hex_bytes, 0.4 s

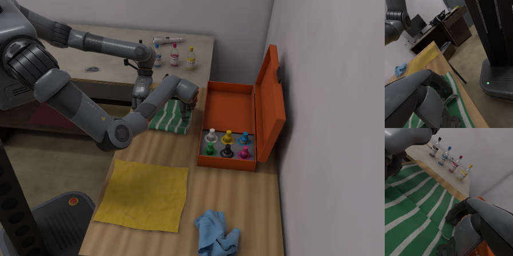R 10 1003 1192, 0 100 1, 12 -1 99, 52, tips 17 13 123, 27 81 124, 6 81 124, -13 40 67. L -183 1006 1227, 0 100 -1, 11 1 99, 52, tips 17 -13 123, 27 -81 125, 6 -81 124, -13 -40 67. Base. Camera 1027, 3 67 74, 100 -4 0

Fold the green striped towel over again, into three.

8048F680F8008008007578008008008008008008008008008008008007FD8EA804800800800759800800800800800800800800800800800800800800800
